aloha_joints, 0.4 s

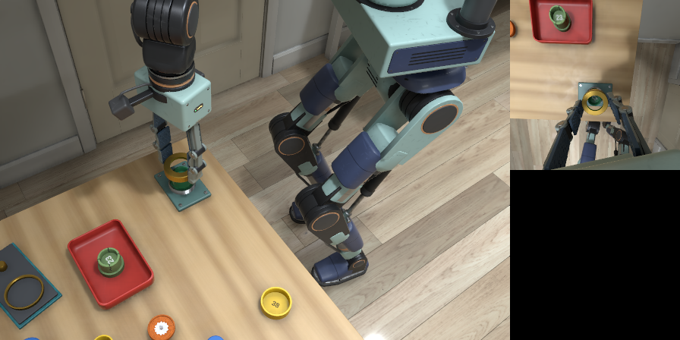R joints 4 53 50 93 -47 57 -155, 500 263 72, 0 0 -100, 60 -80 0, 54. Torso joints 345. Base. Camera 554 811 722, -20 -60 -78, -96 26 5
[0.069, 0.920, 0.874, 1.619, -0.815, 1.002, -2.713, 0.39, 0.345, 0.000, 0.000, 0.000]

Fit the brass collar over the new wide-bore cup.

[0.064, 0.927, 0.867, 1.619, -0.821, 0.995, -2.710, 0.32, 0.345, 0.000, 0.000, 0.000]
